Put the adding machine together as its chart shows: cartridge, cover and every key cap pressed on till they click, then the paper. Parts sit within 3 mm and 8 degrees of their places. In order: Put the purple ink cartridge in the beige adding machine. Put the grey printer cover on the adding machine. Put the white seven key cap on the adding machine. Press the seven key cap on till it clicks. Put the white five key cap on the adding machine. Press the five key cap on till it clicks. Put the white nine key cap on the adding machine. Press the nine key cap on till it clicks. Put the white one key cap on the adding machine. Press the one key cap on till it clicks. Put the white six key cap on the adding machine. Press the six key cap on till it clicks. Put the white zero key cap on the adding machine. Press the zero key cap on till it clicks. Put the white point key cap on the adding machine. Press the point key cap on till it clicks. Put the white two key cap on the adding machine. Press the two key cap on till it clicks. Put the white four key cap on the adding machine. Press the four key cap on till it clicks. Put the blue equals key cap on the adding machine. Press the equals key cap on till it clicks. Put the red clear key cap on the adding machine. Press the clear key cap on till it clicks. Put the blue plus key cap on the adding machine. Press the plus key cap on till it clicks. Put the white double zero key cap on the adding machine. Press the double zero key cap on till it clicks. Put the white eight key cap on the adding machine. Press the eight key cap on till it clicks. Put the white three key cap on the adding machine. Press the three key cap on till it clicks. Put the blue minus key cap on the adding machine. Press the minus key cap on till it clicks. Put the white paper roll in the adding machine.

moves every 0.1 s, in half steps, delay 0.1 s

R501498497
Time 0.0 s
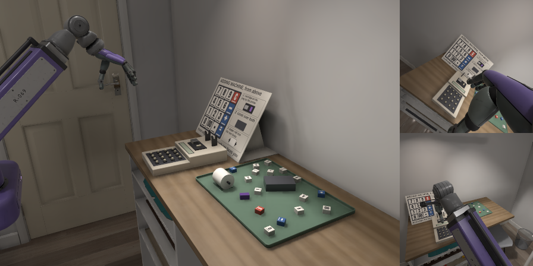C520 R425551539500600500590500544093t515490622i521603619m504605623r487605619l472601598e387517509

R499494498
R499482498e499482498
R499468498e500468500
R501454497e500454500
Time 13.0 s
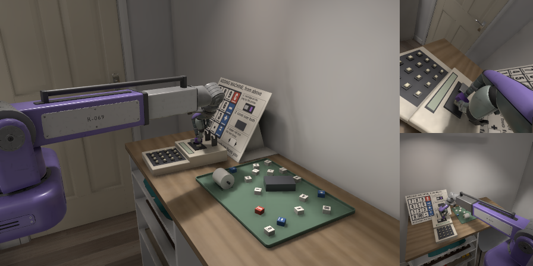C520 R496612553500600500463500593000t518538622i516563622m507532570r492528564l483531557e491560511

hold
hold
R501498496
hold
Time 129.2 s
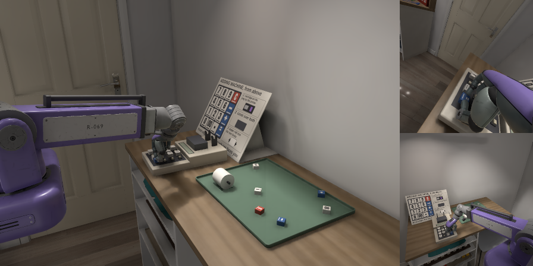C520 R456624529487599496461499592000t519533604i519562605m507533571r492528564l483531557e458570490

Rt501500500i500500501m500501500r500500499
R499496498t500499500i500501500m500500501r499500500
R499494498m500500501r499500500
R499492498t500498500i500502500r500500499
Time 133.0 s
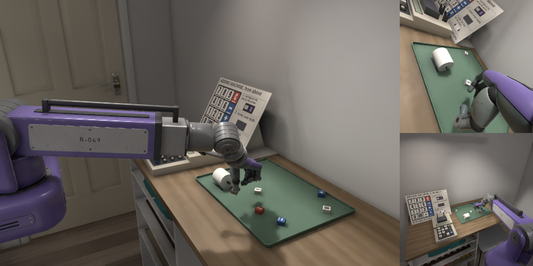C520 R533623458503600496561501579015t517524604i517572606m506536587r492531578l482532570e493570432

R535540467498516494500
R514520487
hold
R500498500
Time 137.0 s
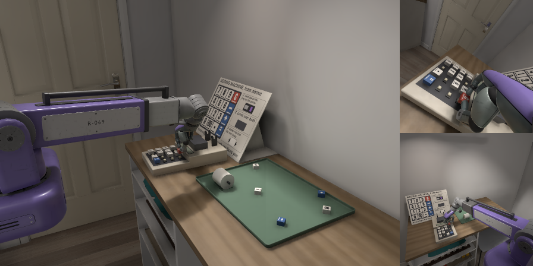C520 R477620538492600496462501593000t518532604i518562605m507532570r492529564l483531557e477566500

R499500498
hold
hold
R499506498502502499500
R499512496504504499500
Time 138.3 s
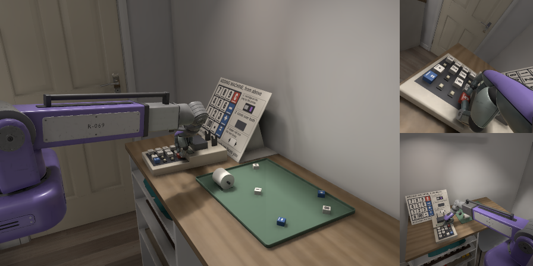C520 R477624538492600498464499593000t518533604i518562605m507532570r492529564l483531557e476571498

Rt499501499i501495498r500500499
R499498498i500498499
R499496498t500499500i500501500r499500500
R499494498r499500500
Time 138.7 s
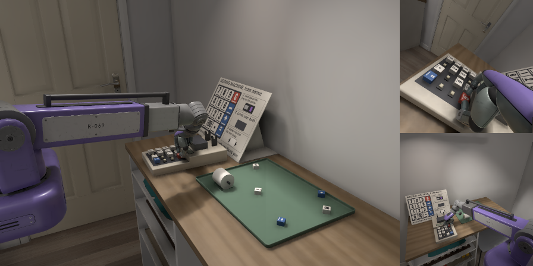C520 R477624538491600498464499593000t518532604i518562605m507532570r492529564l483531557e476571498

R499492498t500499500i500502500r500500499
R501488496497500499500t500497500i499503500m500500505r500500503l500500502
R503488490490498497500t500494501i499506501m500501510r500501505l500501508
R505488483485498495500t500493502i499507501m500502511r500501505l500500506
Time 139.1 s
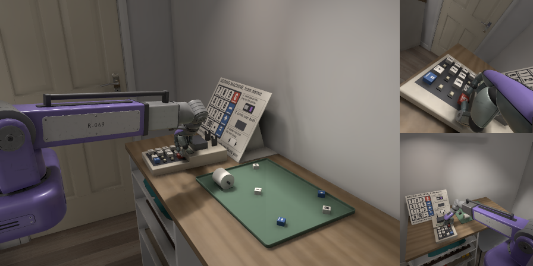C520 R477622538492600495463502593005t518529604i518566605m507532574r492529567l482531560e476569499

R508492480480498492500t499495500m500502506l500500506
R507498478480498492500m500501503r500501503l500501506
R504516486m499502506r499501503l500501506
R500530494r499501503l500502505
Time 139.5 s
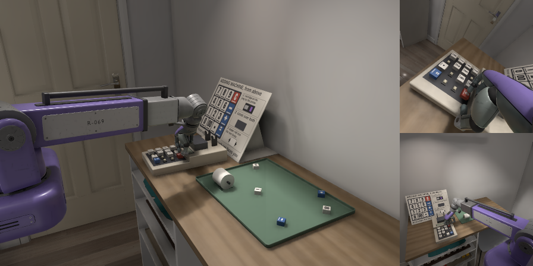C520 R479623534497599484463514592013t517524604i517570605m507534582r492530573l482531567e475566501

R501526496m500501503r499501503
R502520495497500499500i499503503m500501502r500501503
R502516493l501501502
Ri498505506
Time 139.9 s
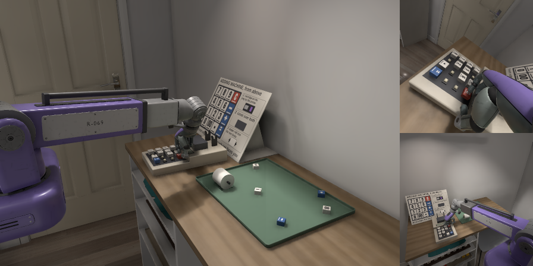C520 R478624534497599484463514592013t517524604i518568601m506536587r491532577l482532570e476568502

Ri498506507r500500501l501500501
R502504493i498507507
R502486493i498507508
R506474492497502499500i498507507
R513468489499508498500
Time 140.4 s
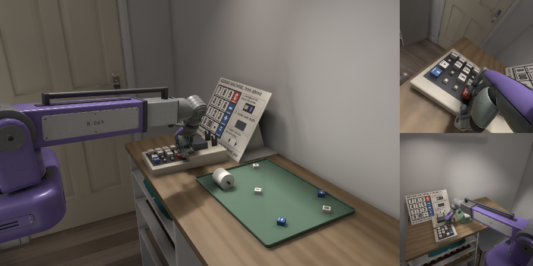C520 R479622534497599483463514592015t517524604i517573607m506536587r492532578l482532571e475565501

R536474477501522497500i500499499
R570486459503540497500i501496496
R597496443505554496500
R609498437505562496500
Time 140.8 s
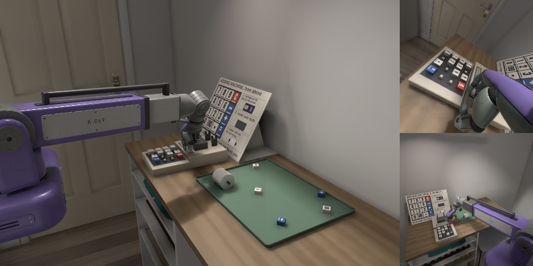C520 R489618528495599485483514598015t517524604i517573607m506536587r492532578l482532571e481563491

R612498433504566494500
R614498433504566492500
R614500433502566493500
R614500433501568491500
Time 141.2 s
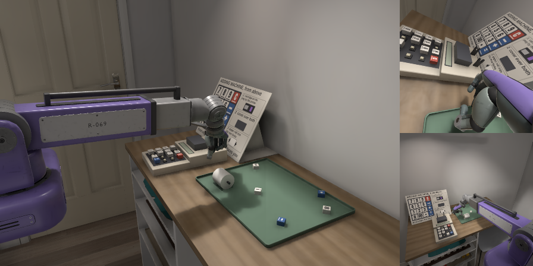C520 R513618515493599491529510595015t517524604i517572606m506536587r492532578l482532571e491563478

R612498433499568492500
R611498436499566490500
R613500435499566490500
R615500435499568490500
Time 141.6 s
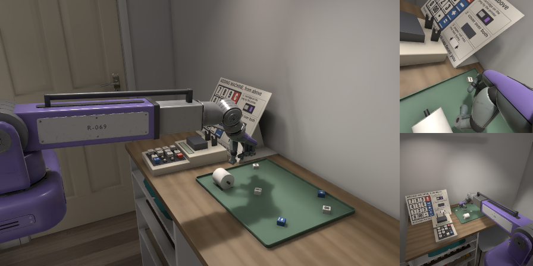C520 R536618502494600495570508571015t517524604i517572606m506536587r492532578l482532571e501563471

R613498435497568491500
R611498436495566491500
R611498436495566493500
R614500437495566493500
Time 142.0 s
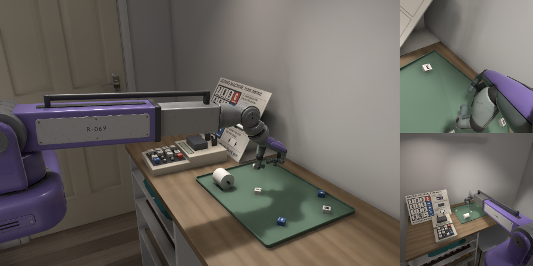C520 R560618489496600496595505531015t517524604i517572606m506536587r492532578l482532571e515564470

R616512436493568492500
R614536437491568493500
R599552444492558494500
R573554460494542496500
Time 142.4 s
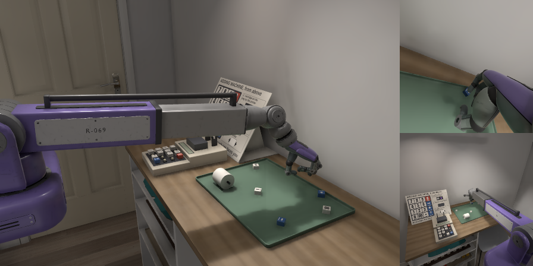C520 R583623476497600494599502483015t517524604i517572606m506536587r492532578l482532571e535571472

R542538475497526497500
R518518490497512497500
R503502497
hold
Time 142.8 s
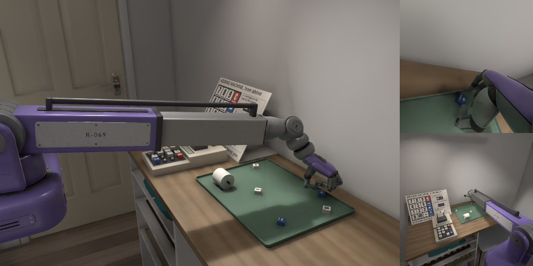C520 R592630472497600492595500468015t517524604i517572606m506536587r492532578l482532571e542576473

R497498499500500500500
R498500501t500501500i500498500
R500510500t501504500i501494499
R501518502
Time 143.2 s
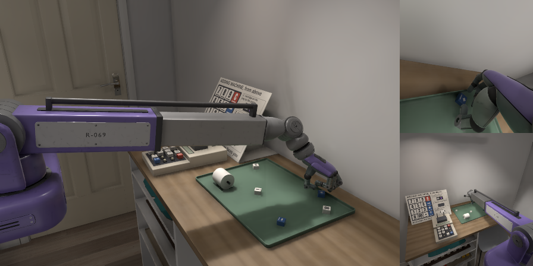C520 R591631472497600492595500468013t517525604i517570606m506536587r492532578l482532571e542576473

R500514500t501504500i501495499
Rt500503500i501495499
R497498499
Rt499502500i500495500
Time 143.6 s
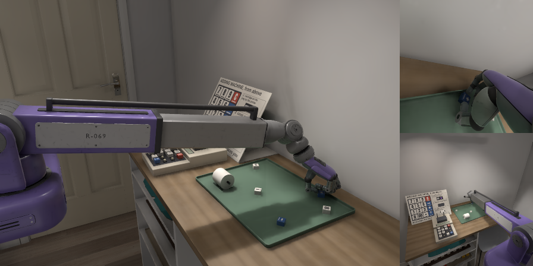C520 R592633472497600492595500468005t518529604i519563604m506536587r492532578l482532571e542578474

Rt500503500i500496500
Rt500499499i500499499
Rt501502498i501498498m500499498r500499497l501500498
Rt501503498i501497498m500498496r500499496l501499496
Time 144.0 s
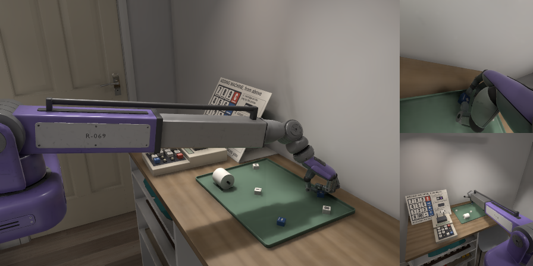C520 R592633472497600492595500468004t517529604i519562604m506536586r492531578l482532570e542578474

Rt500504499i500496499m500498496r500499496l502499496
Ri500496498m500498496r500499496l502499496
R499492498m501498496r500499496l501499496
R496482499m501499496r500499496
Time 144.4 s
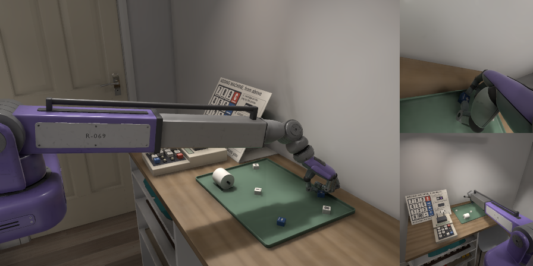C520 R592632472497600492595500468000t518532604i518561604m507533581r492530572l483530564e542578474

R479468507500490500500t500503498i501496498m500499496r500499496l501500497
R456454520502478499500t500504498i501494498m500499496r500499496l501500497
R423438533504462499500m500499496r500499496l501500497
R396430547504448501500m500499496r500499496l501500497
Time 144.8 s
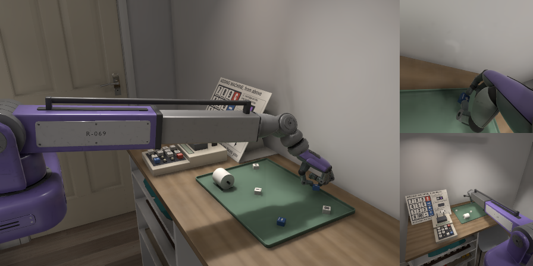C520 R583624476499600492598500482000t518532605i518561605m507532576r492529569l483530560e532570473

R382450552506442500500m500500496r500499496
R382474552506440500500
R381492554507438502500m500500497r500500497l500501499
R379498555505438502500
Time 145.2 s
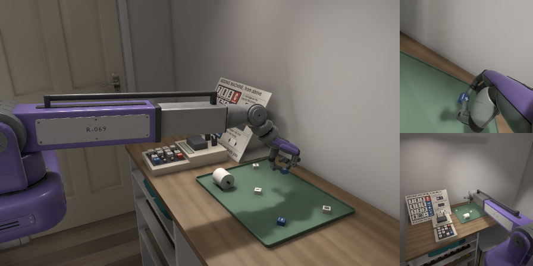C520 R559617487502600495597499524000t518532605i518561605m507532572r492528566l483530558e509564470

R379500555506440504500
R381498554506440504500
R383498553506438504500t499504497m500501499r499501498l501500500
R381500554506438506500
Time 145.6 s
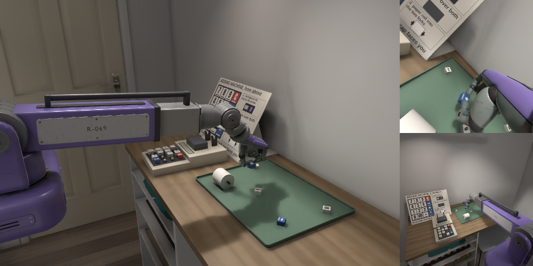C520 R534617499502600498577500563000t518532605i518561605m507532571r492528564l483531557e491564469

R383500553506440506500
R383500553505440507500
R381498554505438507500
R382498556503438508500
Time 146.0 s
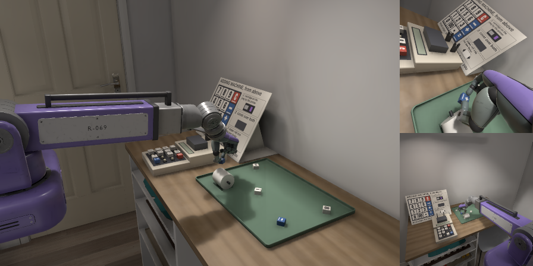C520 R510617510499600501544500590000t518532605i518561605m507533570r492529564l483531557e479564472

R382498556503438508500
R384500555503438508500
R383500553503438508500
R386500555501440508500
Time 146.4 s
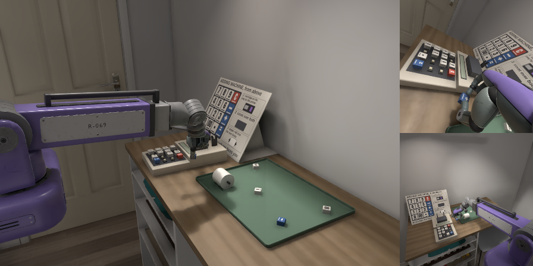C520 R485617522495600500501500600000t518532605i518561605m507533570r492529564l483531557e470564480

R389498553501442508500
R398500548501448508500
R427510534500462506500
R461520516499478504500
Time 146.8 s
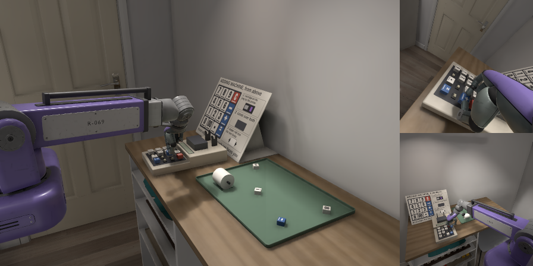C520 R464618532492600497464500593000t518532605i518561605m507533570r492529564l483531557e463565491

R485516505
hold
hold
hold
R501504497502502499500
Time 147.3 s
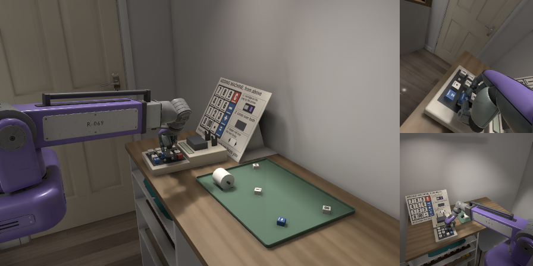C520 R463620533491600496463500593000t518532605i518561605m507533570r492529564l483531557e463567493

R501510496505504496500
R499512496
R499512496
R499510498
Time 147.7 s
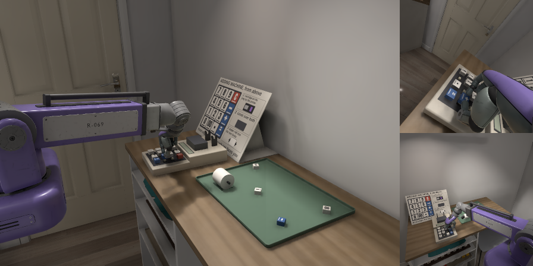C520 R463622533493600499464499593000t518532605i518561605m507533570r492529564l483531557e461569492

R501506497
R499506498
R499506498
R499502498
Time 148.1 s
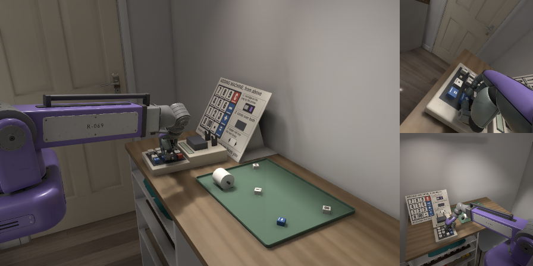C520 R463624532493600499464499593000t518533604i518562605m507533570r492529564l483531557e462570492

hold
hold
Rt500502499i501496498r500500499
R500498500t501500500i500500501r500500501l500500501
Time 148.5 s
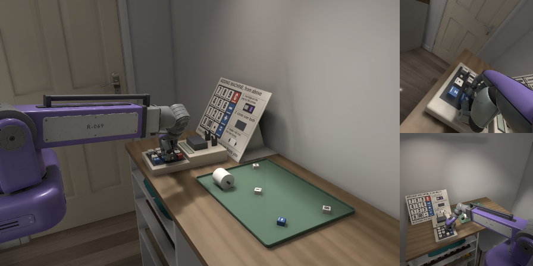C520 R463624532493600499464499593000t518533604i518562605m507533570r492529564l483531557e462570491

R500496500t500499500i500501500r499500500l499500500
R499494498r500500499l501500500
R499492498t500498500i500502500r500500499l501500500
R501488496497500499500i500502500l501500500
